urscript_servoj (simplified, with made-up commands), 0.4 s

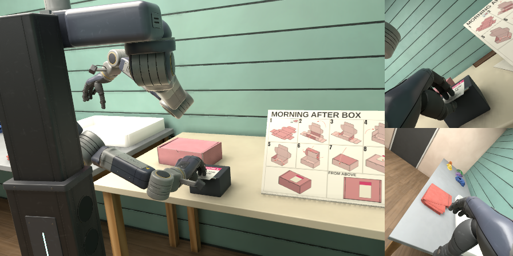R joints -9 63 -48 77 54 -67 -5, 482 211 322, 9 25 -97, 33 91 26, 90, tips 15 -5 124, 20 100 125, 4 100 125, -13 100 122, -27 100 105. L joints -62 34 -60 51 -51 -91 109, 292 -262 81, 69 -16 -71, -69 16 -70, 10, tips 16 -34 124, 21 -59 125, 4 -59 125, -12 -54 121, -28 -58 109. Torso joints 641. Base. Camera -740 -520 532, 94 25 -25, 23 -97 -8
right: servoj([-0.1535, 1.1075, -0.8328, 1.3503, 0.9378, -1.1744, -0.0870])
right: rq_move(16)
right: set_thumb([0.015, -0.005, 0.124])
right: set_index([0.020, 0.100, 0.125])
right: set_middle([0.004, 0.100, 0.125])
right: set_ring([-0.013, 0.100, 0.122])
right: set_little([-0.027, 0.100, 0.105])
left: servoj([-1.0817, 0.5855, -1.0513, 0.8913, -0.8856, -1.5922, 1.8939])
left: rq_move(228)
left: set_thumb([0.016, -0.034, 0.124])
left: set_index([0.021, -0.059, 0.125])
left: set_middle([0.004, -0.059, 0.125])
left: set_ring([-0.012, -0.054, 0.121])
left: set_little([-0.028, -0.058, 0.109])
set_torso([0.641])
set_base([0.000, 0.000, 0.0000])

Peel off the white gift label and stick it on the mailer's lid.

right: servoj([-0.1532, 1.1075, -0.8324, 1.3494, 0.9386, -1.1742, -0.0882])
right: set_thumb([0.014, -0.006, 0.124])
right: set_index([0.021, 0.100, 0.125])
right: set_middle([0.004, 0.099, 0.125])
right: set_little([-0.027, 0.099, 0.105])
left: servoj([-1.0912, 0.5922, -1.0451, 0.8799, -0.8792, -1.5974, 1.8965])
left: rq_move(248)
left: set_thumb([0.014, -0.035, 0.125])
left: set_index([0.021, -0.051, 0.125])
left: set_middle([0.004, -0.057, 0.126])
left: set_ring([-0.012, -0.053, 0.121])
left: set_little([-0.028, -0.053, 0.109])
set_base([0.000, 0.000, 0.0002])
